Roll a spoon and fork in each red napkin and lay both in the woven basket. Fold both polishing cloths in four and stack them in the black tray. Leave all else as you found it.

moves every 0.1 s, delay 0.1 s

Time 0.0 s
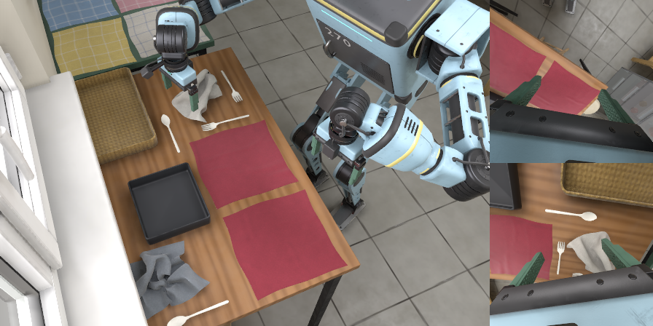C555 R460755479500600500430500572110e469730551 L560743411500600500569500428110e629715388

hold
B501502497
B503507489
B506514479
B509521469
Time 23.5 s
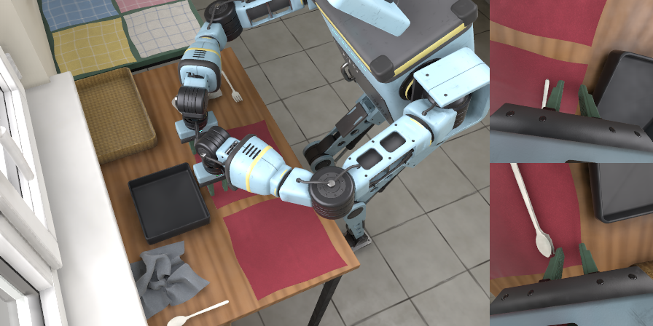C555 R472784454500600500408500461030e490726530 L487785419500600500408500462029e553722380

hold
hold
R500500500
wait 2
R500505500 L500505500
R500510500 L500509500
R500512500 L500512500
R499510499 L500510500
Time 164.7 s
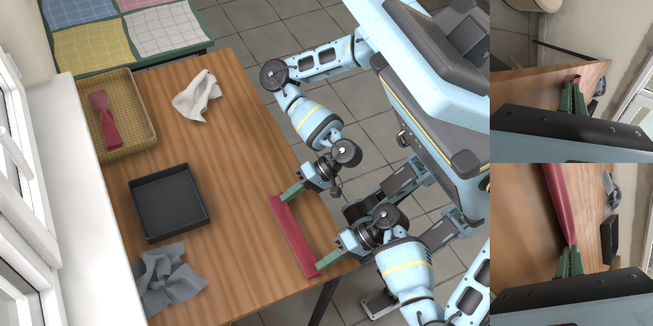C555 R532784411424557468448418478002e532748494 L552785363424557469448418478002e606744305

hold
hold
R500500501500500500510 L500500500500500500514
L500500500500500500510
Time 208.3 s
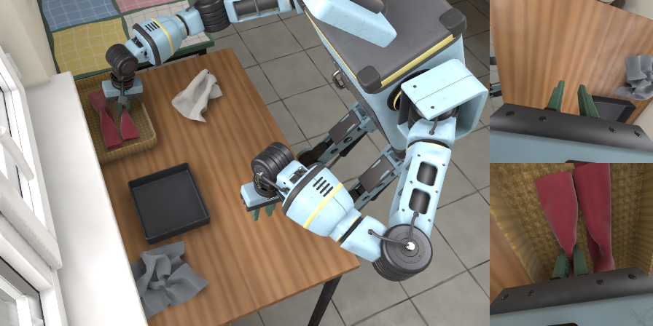C555 R409787491482598493410481462009e482726540 L515759386492600497408491462026e582714342

hold
hold
hold
hold
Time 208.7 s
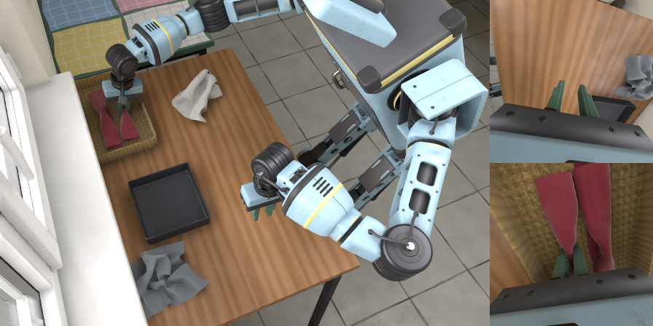C555 R409787491482598493410481462009e482726540 L515759386492600497408491462026e582714342

hold
hold
hold
hold
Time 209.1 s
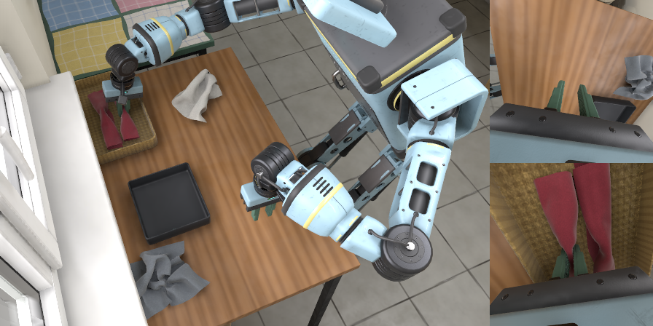C555 R409787491482598493410481462009e482726540 L515759386492600497408491462026e582714342

hold
hold
hold
hold
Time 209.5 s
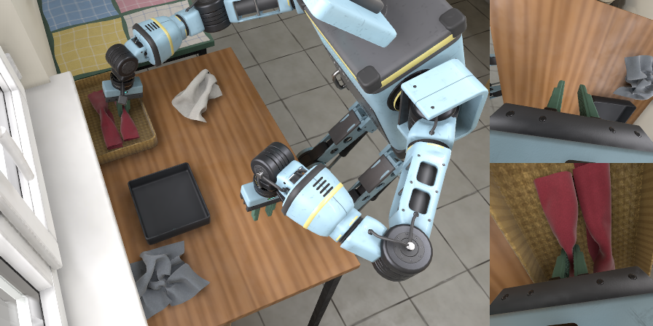C555 R409787491482598493410481462009e482726540 L515759386492600497408491462026e582714342

hold
hold
hold
hold
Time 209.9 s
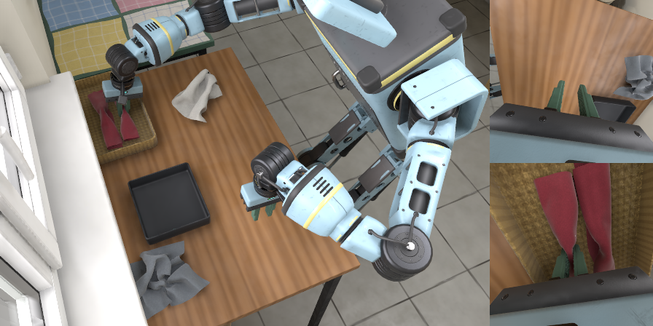C555 R409787491482598493410481462009e482726540 L515759386492600497408491462026e582714342

hold
hold
hold
hold
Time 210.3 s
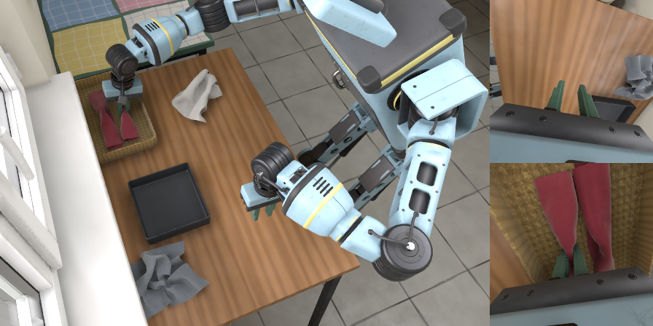C555 R409787491482598493410481462009e482726540 L515759386492600497408491462026e582714342

hold
hold
hold
hold
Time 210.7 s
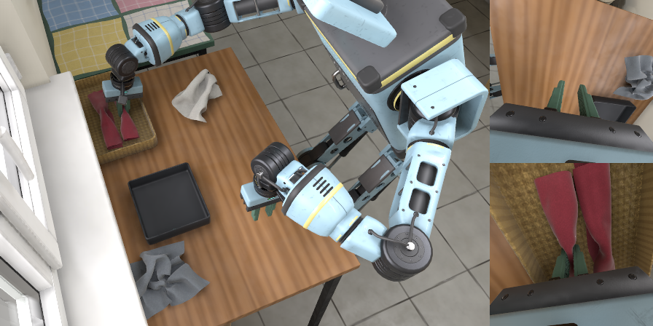C555 R409787491482598493410481462009e482726540 L515759386492600497408491462026e582714342

hold
hold
hold
hold
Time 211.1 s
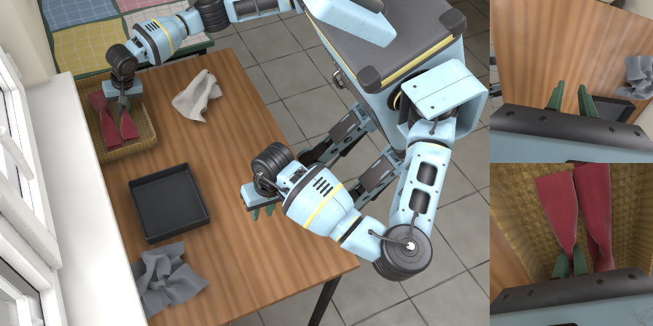C555 R409787491482598493410481462009e482726540 L515759386492600497408491462026e582714342

hold
hold
hold
hold
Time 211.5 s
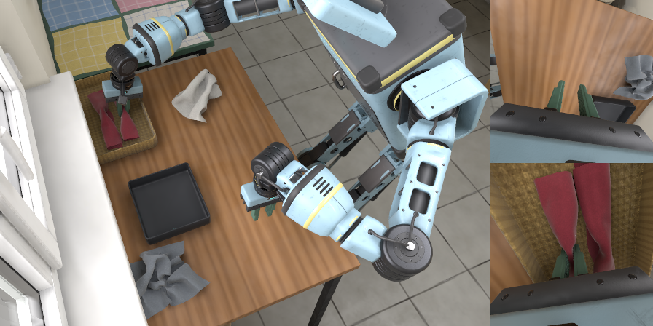C555 R409787491482598493410481462009e482726540 L515759386492600497408491462026e582714342

hold
hold
hold
hold
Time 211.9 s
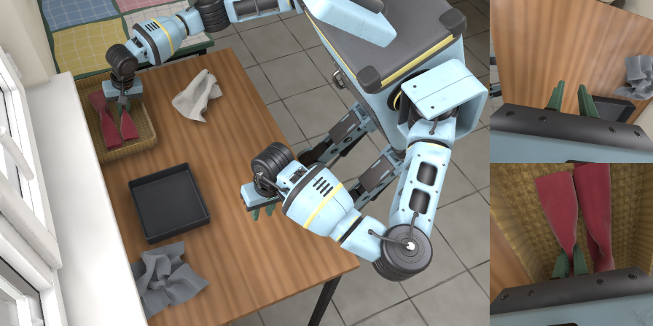C555 R409787491482598493410481462009e482726540 L515759386492600497408491462026e582714342

hold
hold
hold
hold
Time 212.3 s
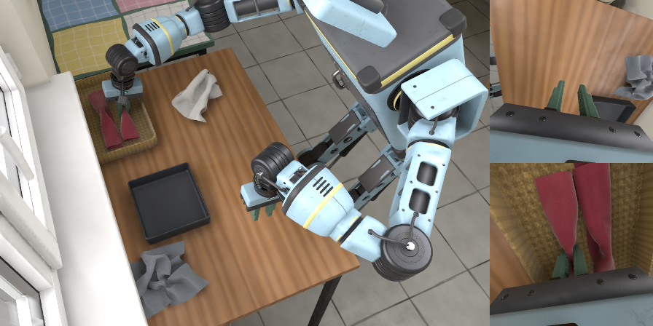C555 R409787491482598493410481462009e482726540 L515759386492600497408491462026e582714342

hold
hold
hold
hold
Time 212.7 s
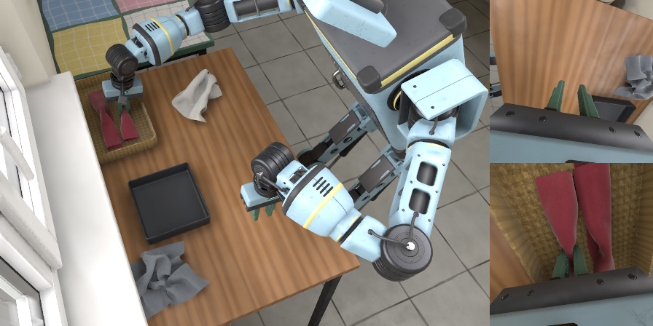C555 R409787491482598493410481462009e482726540 L515759386492600497408491462026e582714342

hold
hold
hold
hold
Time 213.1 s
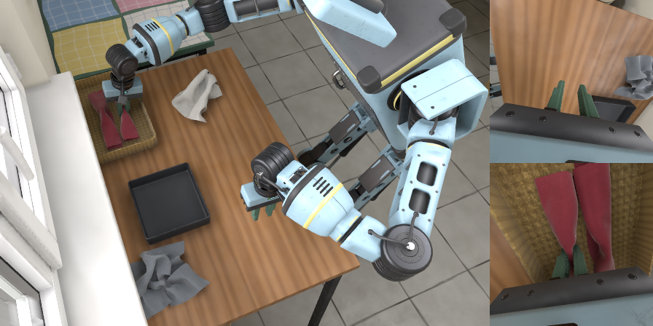C555 R409787491482598493410481462009e482726540 L515759386492600497408491462026e582714342

hold
hold
hold
hold
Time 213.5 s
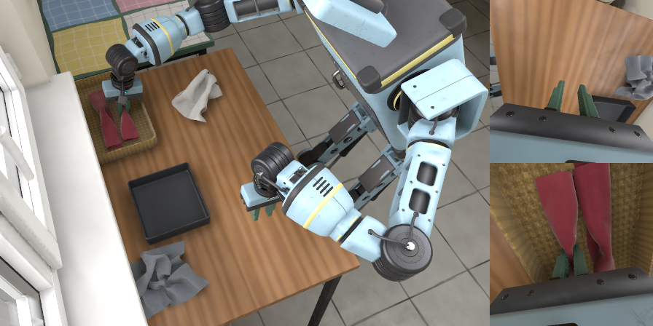C555 R409787491482598493410481462009e482726540 L515759386492600497408491462026e582714342

hold
hold
hold
hold
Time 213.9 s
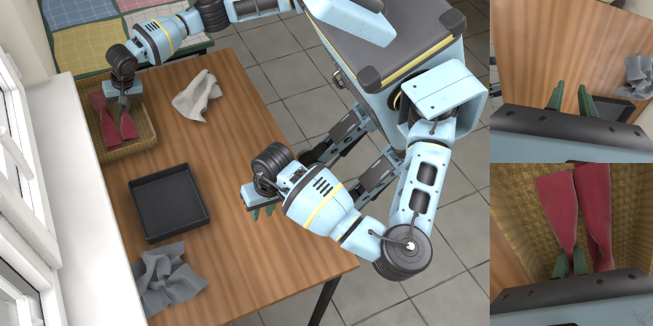C555 R409787491482598493410481462009e482726540 L515759386492600497408491462026e582714342

hold
hold
hold
hold
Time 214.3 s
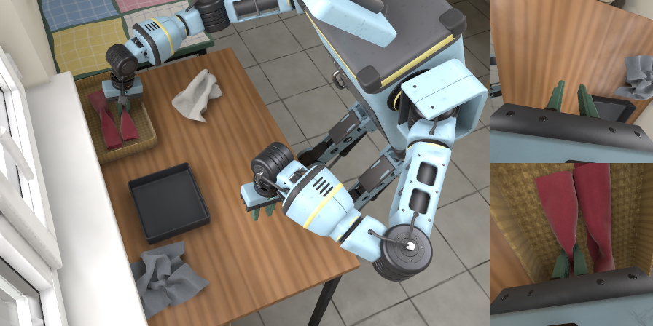C555 R409787491482598493410481462009e482726540 L515759386492600497408491462026e582714342

hold
hold
hold
hold
